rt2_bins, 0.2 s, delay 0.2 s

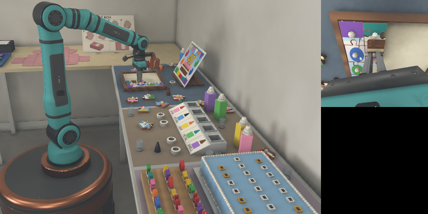R 568 66 39, 0 -1 -100, 16 99 0, 12. Base. Camera -400 -1533 710, 52 74 -41, 82 -57 2

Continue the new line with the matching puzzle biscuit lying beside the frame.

0 128 128 128 128 128 127 193 128 128 128
